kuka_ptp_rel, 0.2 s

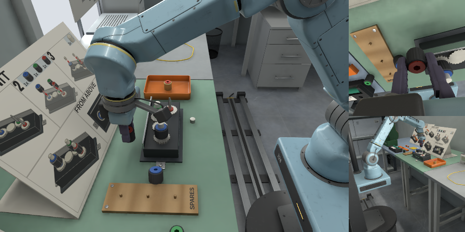R joints -9 34 0 82 -20 74 -8, 624 87 108, 2 1 -100, -7 -100 -1, 26. Torso joints 385. Camera 499 474 491, 3 -77 -64, -100 -3 -1

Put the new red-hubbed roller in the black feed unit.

PTP_REL {A1 3.38, A2 -3.85, A3 -0.03, A4 4.79, A5 0.26, A6 -1.03, A7 -4.15}
GRIP(0.0)
